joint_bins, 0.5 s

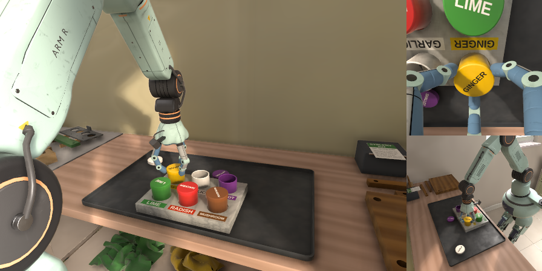R joints -7 28 106 -2 39 -52, 467 59 912, 1 0 -100, 50 87 1, 49, tips 0 -32 146, 28 16 146, -28 16 146. Torso joints 278. Base. Camera -128 -295 1267, 86 37 -35, 38 -92 -5

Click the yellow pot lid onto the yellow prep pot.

127 119 126 128 139 129 124 128 105 134 154 143 137 101 144 137 128 128 128 128
